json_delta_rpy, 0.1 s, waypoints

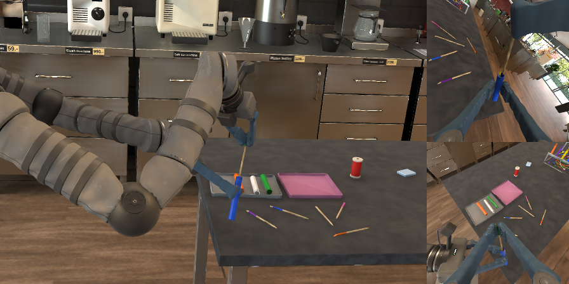R 633 -349 213, 60 25 -76, 47 -88 9, 2. L 580 -381 99, 32 -89 -32, -71 -45 53, 14. Camera -271 -1370 699, 58 74 -35, 80 -60 7

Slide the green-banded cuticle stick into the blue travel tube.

{"right": {"position": {"x": -17.3, "y": -7.9, "z": -24.6}, "rotation": {"roll": -1.1, "pitch": 0.5, "yaw": 0.5}, "grip": 0.00}, "left": {"position": {"x": 0.1, "y": 0.5, "z": -0.6}, "rotation": {"roll": 0.1, "pitch": -0.5, "yaw": 0.3}, "grip": 0.00}}
